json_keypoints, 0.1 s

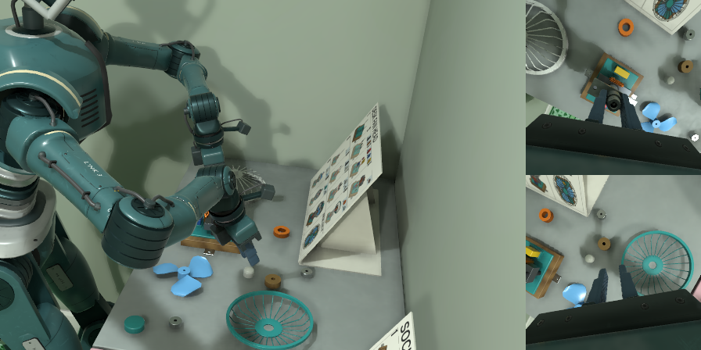R 448 -169 114, 39 18 -91, 42 -91 0, 21. L 402 79 132, 21 2 -98, 4 -100 -1, 24. Base. Camera 274 -1269 882, 15 87 -46, 99 -13 8
{"right": {"points": [402.0, -190.5, 222.7, 439.5, -150.4, 114.0, 456.9, -188.0, 114.1]}, "left": {"points": [376.9, 77.1, 249.4, 402.7, 57.0, 131.9, 401.0, 101.1, 132.2]}, "base": [0.0, 0.0, 0.000]}

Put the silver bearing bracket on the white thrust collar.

{"right": {"points": [401.8, -190.6, 222.8, 439.3, -150.5, 114.1, 456.7, -188.1, 114.2]}, "left": {"points": [376.8, 77.3, 246.9, 402.2, 69.2, 129.5, 401.5, 89.2, 129.7]}, "base": [-0.1, 0.1, 0.000]}
